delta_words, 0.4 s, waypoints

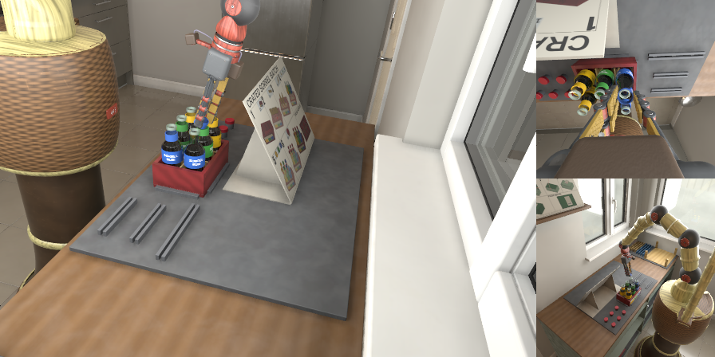R -119 423 935, -28 96 6, -23 0 -97, 30. Base. Camera 649, 5 53 85, 100 -9 0

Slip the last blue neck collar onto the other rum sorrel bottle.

R left 2 down 5 away 2 tipaway 1 close 4 B500500500
